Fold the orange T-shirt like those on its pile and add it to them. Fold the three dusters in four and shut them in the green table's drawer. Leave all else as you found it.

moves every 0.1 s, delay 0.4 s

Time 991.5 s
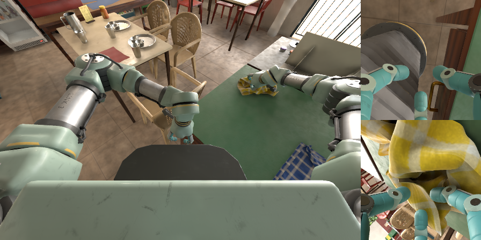C558 R618633410516571569408535486031t500475646i520512646m480512646e617561305 L502627307495600501518500598036t500526647i522487647m478487647e438557328 E500558

R505498508
R505498507
R504498505
hold
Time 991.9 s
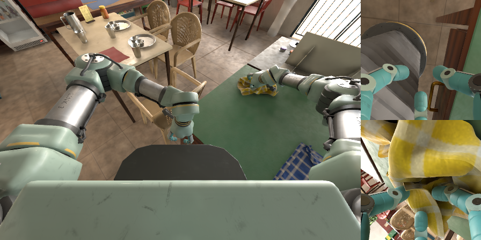C558 R620634412516571569408535486033t500475647i521512646m478513646e614563307 L502627307495600501518500598036t500526647i522487647m478487647e439557328 E500558

hold
R499497498
hold
hold
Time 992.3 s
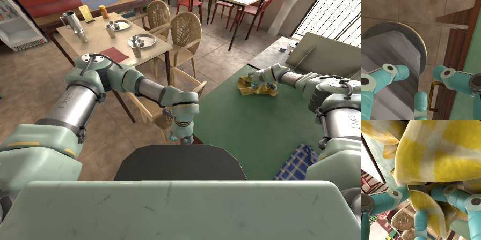C558 R622634415516571569408535486032t500476647i521512647m479512646e611564309 L502627307495600501518500598036t500526647i522487647m478487647e439557327 E500558

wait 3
R498498497
hold
hold
R499498500t500501500i499499500
R500498503t500505498i494497497m505497498
R501498504t500502500i499499500m501499500
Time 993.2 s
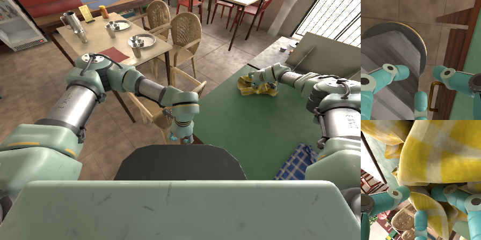C558 R622634416516571569408535486032t500476647i521512647m479512646e610564310 L502627307495600501518500598036t500526647i522487647m478487647e439557327 E500558

R501498503t500506498i491495497m508495497
R500497501t500499501i502501501m499501501
R499497499t500505499i494497498m506497498
Rt500497501i504502502m497502502
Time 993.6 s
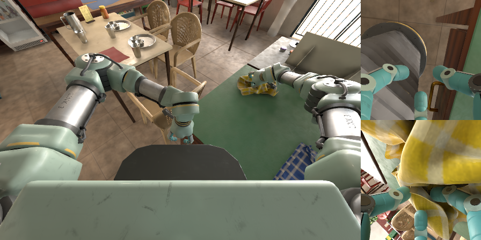C558 R623634417516571569408535486027t500478646i518510645m481511645e610565310 L502627307495600501518500598036t500526647i522487647m478487647e439558328 E500558

Rt500498500i502501501
Rt500502499i497498499m502498499
R499498498t500502501i498499501m501499501
Rt500503501m502499501
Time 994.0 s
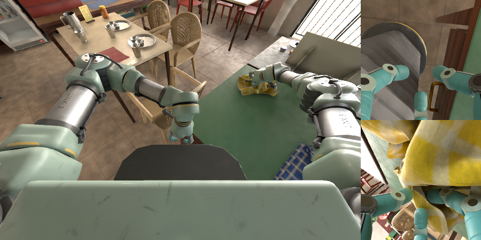C558 R623634418516571569408535486019t500481645i515509645m485509645e607566312 L502627307495600501518500598036t500526647i522487647m478487647e439557327 E500558

R499497498t500501500i497498499m503499499
Rt500513494i483490491m517491491
Rt500501500i501500500m501500500
Rm496502502
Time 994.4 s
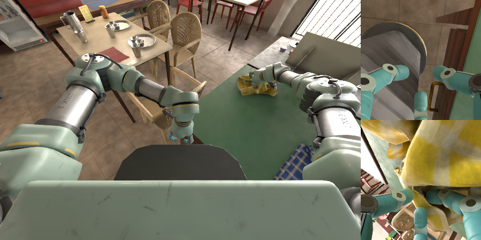C558 R624634418516571569408535486019t500481646i515508646m484509646e607566312 L502627307495600501518500598036t500526647i522487647m478487647e439557327 E500558

Rt500497502i501501502m498501502
Rt500509496i487493493m512493493
Rt500519490i475486483m523486484
Rt500501500i498500500m501499500
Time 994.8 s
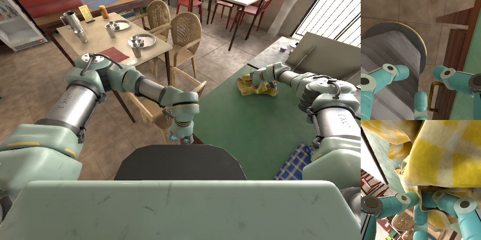C558 R624634418516571569408535486007t500487644i509505644m491505644e607566312 L502627307495600501518500598036t500526647i522487647m478487647e439557327 E500558

Rt500509495i487494492m513494492
Rt500519488i476487480m524487481
Rt500525483i470484472m530484473
Ri471484473
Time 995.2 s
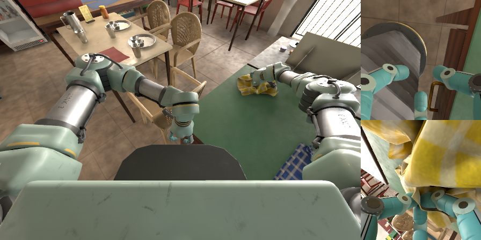C558 R624634418516571569408535486001t500490643i506503643m492503643e607566312 L502627307495600501518500598036t500526647i522487647m478487647e439557327 E500558

Rm529484474
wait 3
R497494497 L500496499500501499500t500501500i501499500m499500500
R497489495499500500500 L500494500499502498500t500503500i502499500m498499500
R496482493497500501500e503483500 L501490502498503496500
R495476491496500501500e506478499 L502487503497504495500t500503500i503498500m497498500
R494472489496500501500e509476498 L503485504497505494500
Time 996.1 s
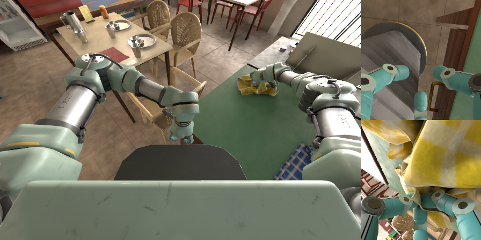C558 R624634418516571569408535486000t500491643i506503643m493504643e607566312 L502627307495600501518500598036t500526647i522487647m478487647e439557327 E500558

R494470487495500501500 L503484504497505493500t500503500i503498500m497498500
R494470486495500501500 L504484504497505493500
R494469485495500501500 L504484505497505493500t500503500i503499500m497498500
R494468484495500501500 L505485505497506493500
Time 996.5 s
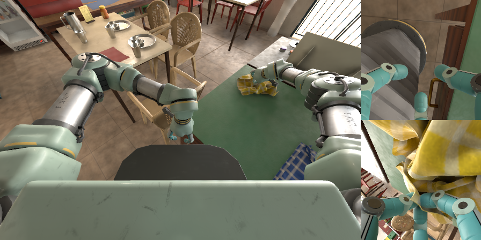C558 R623631417516572567407534485000t500491643i506503643m493504643e609562311 L502625308499600499521501598040t500529647i524486647m476486647e436557327 E500558

R494467483495500501500 L505485506497506493500t500502500i502499500
R494466482495500502500 L506485506497507491500
R493465481495500503500 L506484507498509490500t500501500m499499500
R493463478495501503500 L507483507499510488500t500501500
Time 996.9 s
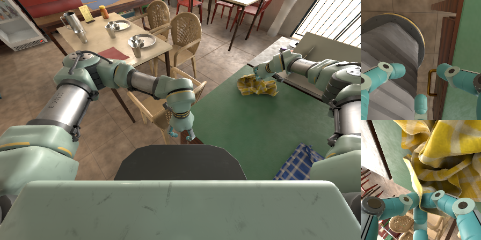C558 R622622414515576563407533483000t500491643i506503643m493504643e614553309 L504620309506600495527503596047t500532647i527484647m473484647e432556327 E500558

R493462476495501503500 L507482507499510487500t500501500i501499500m499499500
R493461474495501503500 L508482507499510487500t500501500
R493460472495500503500 L508482508499510487500t500501500m499500500
R493459470495500503500 L510482509499510487500t500501500
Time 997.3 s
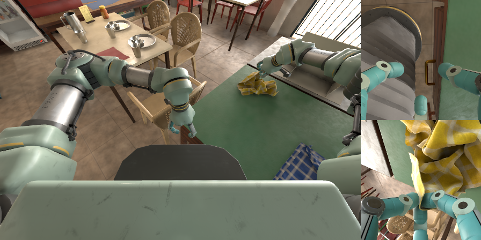C558 R620612408514580559406530481000t500491643i506503643m493504643e618545305 L506616312515599491534503594051t500534647i529483647m471483647e428555326 E500558

R493458468495500503500 L510482509499510487500t500502500i501499500m498500500
R493458466494501503500 L511482509499510487500
R493458466494501503500 L511483510499510487500i502499500m498499500
R493458465494501503500 L512485510499510487500
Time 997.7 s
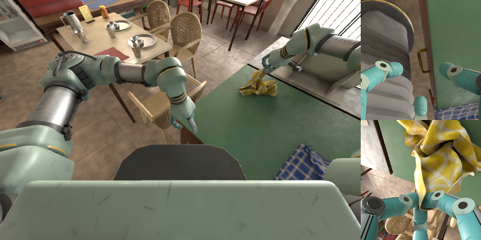C558 R618600401512583554405526481000t500491643i506503643m493504643e623537299 L510610314527595488545499589053t500535647i530483647m470482647e424556325 E500558

R492459465495501503500e507478481 L512486511499510487500t500501500
R493459464495500503500e506478481 L513488510499510487500
R493460464495500503500 L513489510500510487500t500501500i501499500
R493461464495501503500 L513492510500510486500t500501500
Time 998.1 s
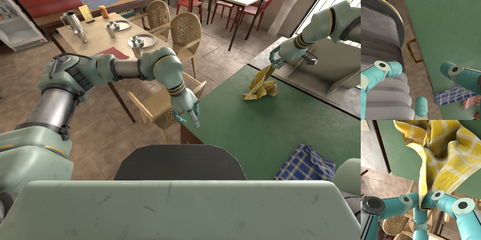C558 R617587390509587549404521480000t500491643i506503643m493504643e627529292 L514605318539591483555492583056t500536647i531482647m468482647e421558324 E500558

R493463465494501503500 L514494511501510486500
R492463466495501503500 L514496511503509485500
R492464466495501503500 L515498511505508484500t500501500m499499500
R493465465495502503500 L515498510506507484500
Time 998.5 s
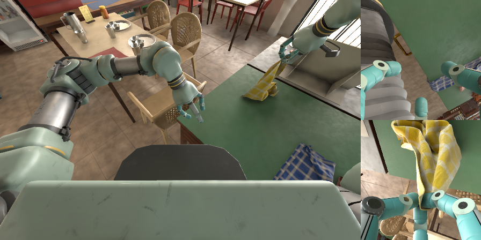C558 R615574379506589544404517479000t500491643i506503643m493504643e631522284 L518601321549584477562485577058t500537647i532481647m468482647e421561324 E500558

R493465464495502503500 L516498510506507484500
R493466463495502503500 L517498510506507484500
R493466463495502503500 L518498511507508483500i501500500
R493467463495502503500 L519499511507508483500
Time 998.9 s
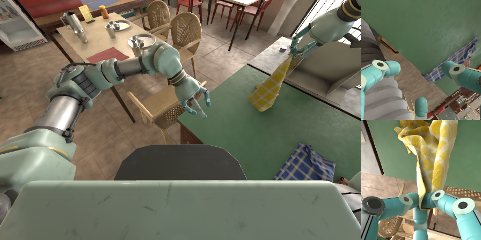C558 R613562368504592539403513480000t500491643i506503643m493504643e632518278 L524599325560576473567472569059t500538647i533481647m468482647e421566323 E500558

R493467463495502503500 L520499511507508483500
R492467462495501503500e501493488 L520499511506507483500
R492467462495502503500e502497490 L521499511506507484500t500501500i501499500m499499500
R493468461495502503500 L522499511506507484500
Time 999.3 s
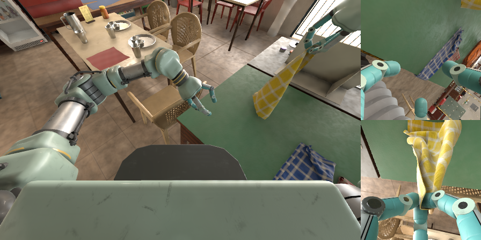C558 R611552356502594535402508481000t500491643i506503643m493504643e634514272 L530598329570566472566456561061t500539647i533481647m467481647e423572322 E500558

R493469462495502503500 L522499511506507484500
R494473467496501502500e501497493 L519499510506506486500
R495479473497501501500e500497496 L515499507505505488500
R496487483 L508499504
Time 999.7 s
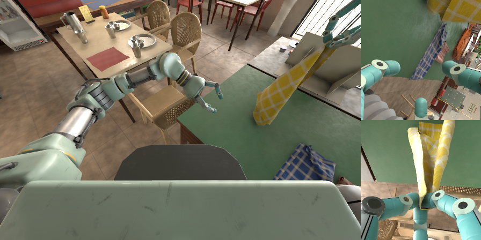C558 R609541344499596530402504483000t500491643i506503643m493504643e635511266 L537598333579554470561440552061t500539647i534481647m467481647e428579321 E500558

hold
hold
R498498498499500500500
hold
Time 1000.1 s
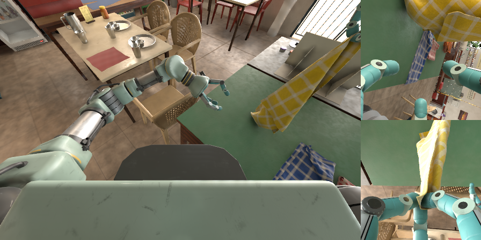C558 R607533333497597525401501485000t500491643i506503643m493504643e635510263 L544598337584543467554427543063t500540647i534480647m466480647e434584320 E500558

hold
hold
R499498499
R500499500
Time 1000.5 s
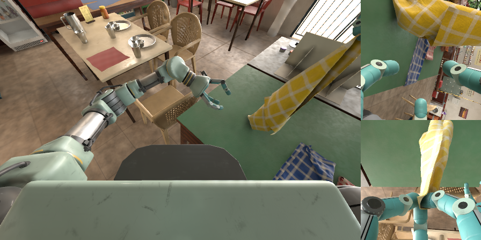C558 R607532331497597524401501485000t500491643i506503643m493504643e635510262 L545598338585541467552425541063t500540647i534480647m466480647e436585320 E500558

hold
L498499499
hold
hold
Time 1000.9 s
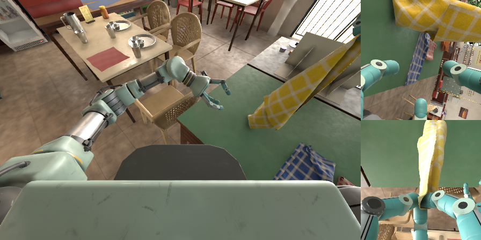C558 R607532331497597524401500485000t500491643i506503643m493504643e635510263 L545598337585541467552425541063t500540647i534480647m466480647e436585320 E500558

hold
hold
hold
hold
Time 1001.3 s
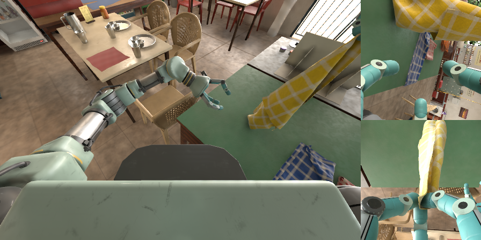C558 R607532332497597524401500485000t500491643i506503643m493504643e635510263 L545598338585541467552425541063t500540647i534480647m466480647e435585320 E500558

R498498499
L498498499 B500500499
R497498500 L497498499 B500500498
R496498501500499500500 L496498499500499500500 B500501496
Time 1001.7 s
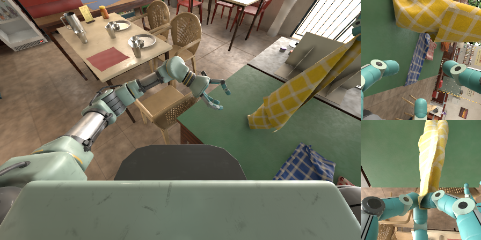C558 R607532332497597524401500485000t500491643i506503643m493504643e635510263 L545598338585541467552425541063t500540647i534480647m466480647e435586320 E500558

R495498503 L496498500 B501501495
R494498503500498500500 L495499500500498500500 B501501494
R494498505 L494499501 B501501493
R494499505501498500500 L493499501500498500500 B500502492
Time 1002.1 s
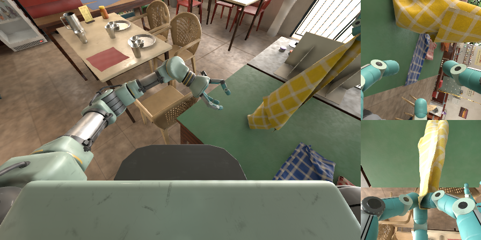C558 R607532332497597524401500485000t500491643i506503643m493504643e635510263 L544598338585541467552425541063t500540647i534480647m466480647e435585320 E500558

R493498506501498500500 L492498501500498500500 B500502490
R491498506501497500500 L491498501500497500500 B501502489
R490498507500497500500 L490498501500497500500 B501502488
R489499510500497500500 L489499502500497500500 B501502488
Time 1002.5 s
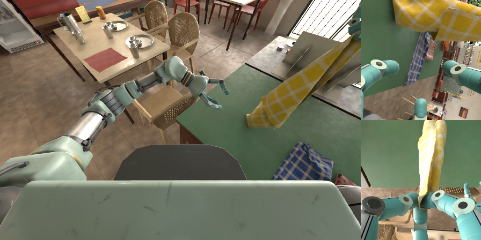C558 R606532333496597524401500483000t500491643i506503643m493504643e634509264 L543598338586541468551425542063t500540647i534480647m466480647e434586319 E500558

R489499511500497500500 L488499502500497500500 B501502487
R488498510500496500500 L488499501500496499500 B501502486
R487498510500496500500 L487499502501496499500 B501502484
R486498511500495500500 L486498502501496500500 B501503483
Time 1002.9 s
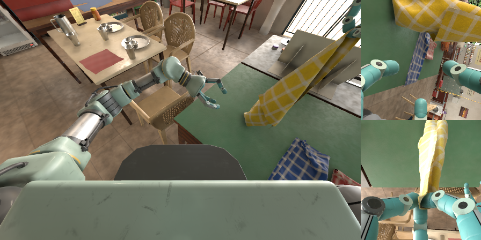C558 R603532336496597524402500481000t500491643i506503643m493504643e633508266 L541598339586541471550425544063t500540647i534480647m466480647e431586319 E500558

R485498511500496500500 L485498502500496500500 B502503482
R484499512500495500500 L484498502500495500500 B502503482
R483498513500495500500 L483499502500495500500 B502503481
R483499514501495500500 L483499502500495500500 B501503480
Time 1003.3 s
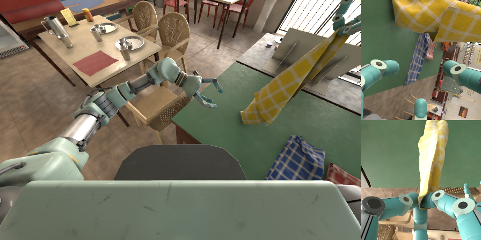C558 R600532339495597523403500477000t500491643i506503643m493504643e631507270 L537598340588540474548425546063t500540647i534480647m466480647e427587317 E500558

R482498513501495500500 L483499501500495500500 B501503479
R481498513501495500500 L482498501500494500500 B501504479
R481498514500495500500 L482498501500494500500 B502504478
R479498515500494500500 L480498502500494500500 B502504477
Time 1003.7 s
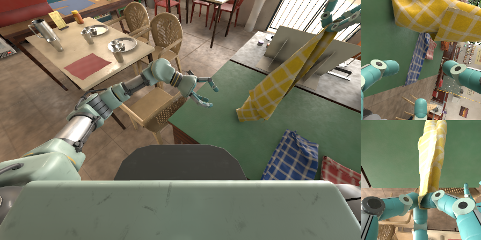C558 R595532344493597523404500471000t500491643i506503643m493504643e629506274 L533598341589541479546425548063t500540647i534480647m466480647e422587316 E500558

R478499515500494500500 L480499502500494500500 B502504477
R478499514500494500500 L480499501500494500500 B502504477
R477498513500494500500 L480499499500494500500 B502504476
R477498514500494500500 L479499499500494500500 B502504475
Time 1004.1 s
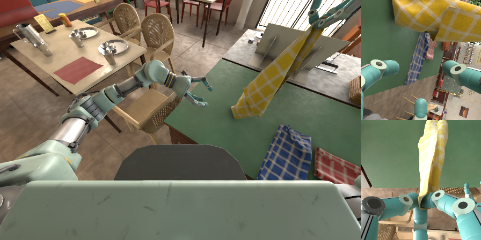C558 R589532349492597523406500465000t500491643i506503643m493504643e624504280 L526598342590541485542425551063t500540647i534480647m466480647e415588314 E500558

R476498514500493500500 L479499499500494500500 B502504475
R475499514500493500500 L478498500500494500500 B502504475
R475499514501493500500 L478498499500494500500 B502504475
R475499513501494500500 L478499498500493500500 B502504474
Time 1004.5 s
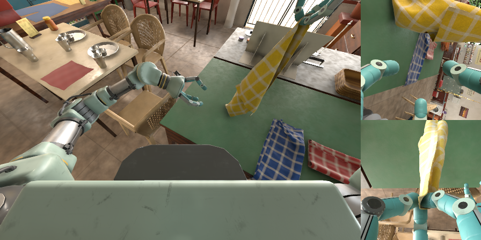C558 R583532354491597522409500460000t500491643i506503643m493504643e621503284 L521598343591541491539425554063t500540647i534480647m466480647e410588310 E500558

R475498512501494501500 L478499498500493500500 B502504474
R474498511500493501500 L479499498500493500500 B502504474
R474498511500493500500 L479498497500494500500 B502504474
R473499511500493500500 L479499497501494499500 B502505474
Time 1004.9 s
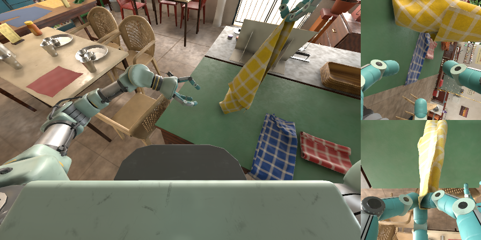C558 R575532359489597521412500453000t500491643i506503643m493504643e615501290 L514598343591541497536425556063t500540647i534480647m466480647e403588306 E500558

R473499511500494500500 L478499496500493499500 B502505474
R473499510500494500500 L478499496500493500500 B502504475
R473498510500494500500 L479498496500493500500 B502504475
R475499509500493500500 L480498496500494500500 B502504475
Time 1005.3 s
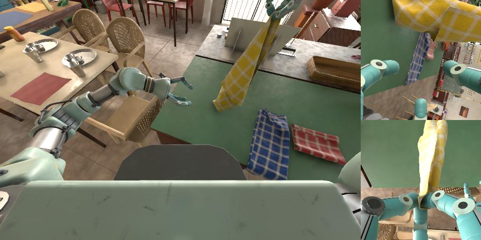C558 R567532363487597521416500446000t500491643i506503643m493504643e610500295 L508598343591541504531425559063t500540647i534480647m466480647e397588302 E500558

R475499509500493500500 L481498495500494500500 B502504475
R474499508501494500500 L480499494500494500500 B502504476
R474498507501494500500 L481499494500494500500 B502504476
R475498506500494500500 L481499494500494500500 B502504476
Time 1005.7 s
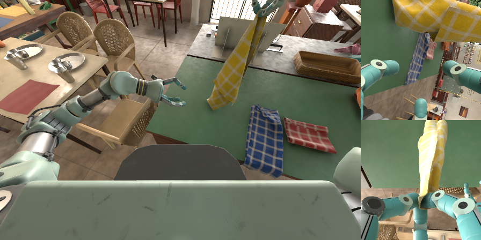C558 R558532367486597519420500440000t500491643i506503643m493504643e604500300 L501598342591541511526425561063t500540647i534480647m466480647e391588296 E500558

R475499505500494500500 L482499494500494500500 B502504477
R476499505500494500500 L482499494501494500500 B501504478
R477499505500494500500 L483498494500494500500 B501503478
R478498504500495500500 L484499493500495500500 B502503479
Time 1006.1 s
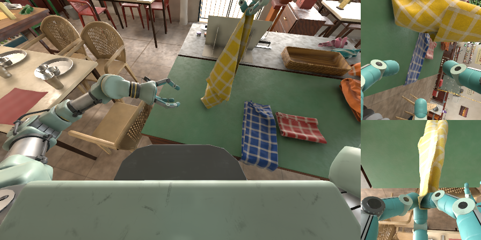C558 R550532370484597519424500435000t500491643i506503643m493504643e597499304 L494598341590541517522425563063t500540647i534480647m466480647e385587291 E500558

R479499503500495501500 L485498493500495500500 B502503479
R479500504500495501500 L486499494500495500500 B502504480
R479500503500495500500 L486499494500495500500 B501503481
R480498502501495500500 L486499493500495500500 B501503482
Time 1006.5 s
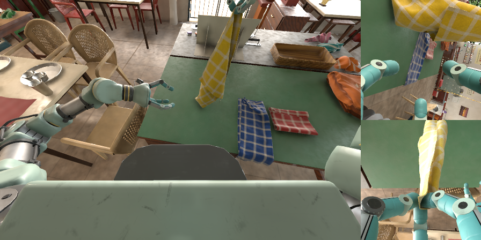C558 R542532372483597517429500430000t500491643i506503643m493504643e591499307 L488598340588541524517425564063t500540647i534480647m466480647e380586285 E500558

R481498501501495500500 L487499493500495500500 B501503483
R484498501501496500500 L489498493500496500500 B502503484
R484499501500496500500 L489498495500496500500 B501502485
R485499501500497500500 L490499495500497500500 B501502486
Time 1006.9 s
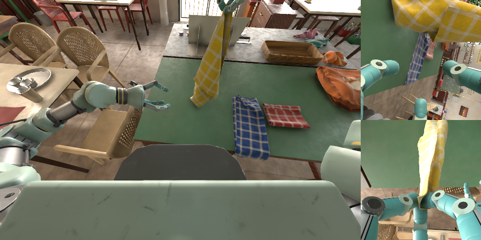C558 R535532374482597516433500425000t500491643i506503643m493504643e585499310 L483598338587541529514425565063t500540647i534480647m466480647e376585280 E500558

R487499500500497500500 L491499494500497500500 B501502487
R487498499500497500500 L492498494501497500500 B501502488
R488499500500497500500 L492498494500497500500 B501502488
R489499500500497500500 L493499495500497501500 B501502490
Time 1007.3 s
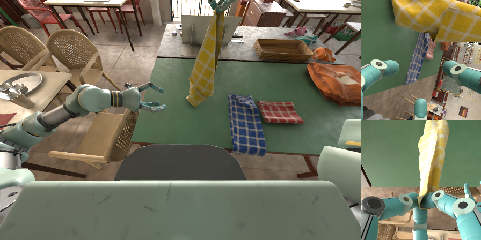C558 R529532375481597516437501422000t500491643i506503643m493504643e580498312 L479598337585540533510425566063t500540647i534480647m466480647e373583275 E500558

R491499500 L494499496500497500500 B501502491
R492500499500498500500 L495499496 B500501492
R494499499500498501500 L496499496500498500500 B500501493
R496499498 L498498496 B500501495
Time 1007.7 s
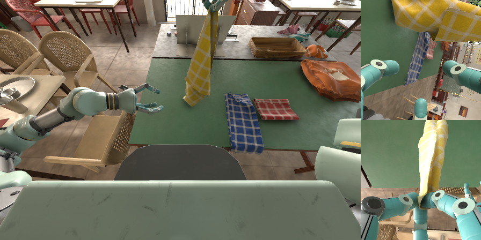C558 R524532375481597515440500420000t500491643i506503643m493504643e575498313 L476598335584540536508425566063t500540647i534480647m466480647e370582272 E500558

R497499498 L498498497 B501501496
R497499499500499500500 B501501497
R498499499 L499499498500499500500 B500500498
hold
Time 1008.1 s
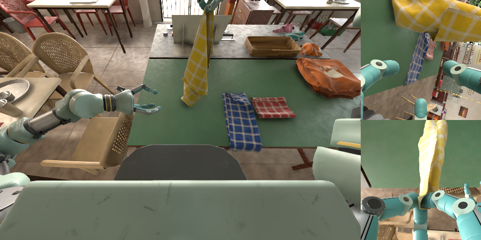C558 R521532375481597514442500418000t500491643i506503643m493504643e573498313 L473598334583540538506425566063t500540647i534480647m466480647e369581269 E500558

hold
hold
hold
hold
